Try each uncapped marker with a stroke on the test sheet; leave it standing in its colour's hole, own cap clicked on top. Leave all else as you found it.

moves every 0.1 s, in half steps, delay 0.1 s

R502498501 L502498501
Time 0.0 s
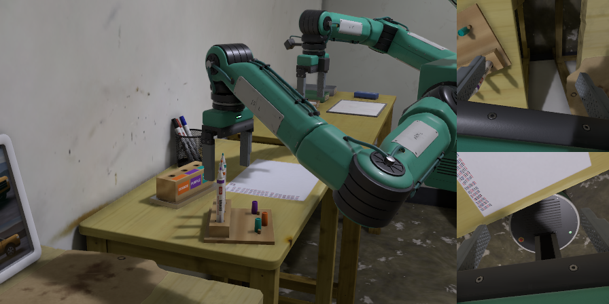C516 R559574654500600500559500581110e625531718 L499587517500600500442501418110e557571456

R502494501 L502494501
R504484501e498488499 L504484499e498484500
R504470499e498472499 L504470499e500470500
R504458499e498460499 L504456501e498458500
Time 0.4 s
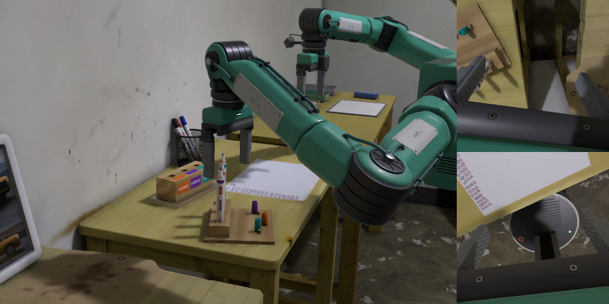C516 R559572654500600500559500581110e625530717 L499585517501600500442501418110e557570456

R504448501e498456499 L504446501e495452503
R502446501e498454499 L502444500e495450503
R502448501e498454499 L502446500e496448501
R502454500e498456499 L502452501e498452500
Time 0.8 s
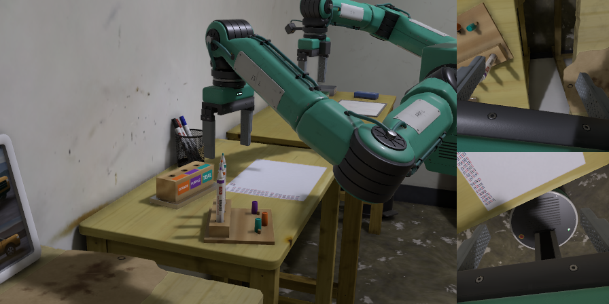C516 R559561654500600500559500581110e626521717 L499575517501600500442501418110e556561456

R504456499e498458499 L504456501e498454500
R504456501e498460499 L504456501e498456500
R504458501e498462499 L504456499e498458500
R502460501e498462499 L502460500e498458500
